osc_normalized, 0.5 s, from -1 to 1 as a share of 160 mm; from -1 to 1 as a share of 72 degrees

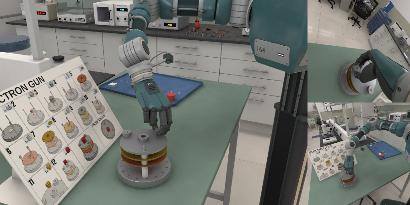R 478 -1 122, 0 1 -100, -6 100 1, 16, tips 14 30 124, 24 62 125, 6 60 125, -10 40 58, -21 40 53. Base. Camera 805 635 523, -40 -82 -41, -90 44 -1

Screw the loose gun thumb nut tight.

[-0.006, 0.002, 0.001, 0.000, 0.006, -0.385, 0.98, 0.008, 0.002, 0.003, 0.000, 0.000, 0.000, 0.000, 0.000, 0.000, -0.006, 0.004, -0.011, -0.002, 0.006, -0.006, 0.000, 0.000, 0.000]
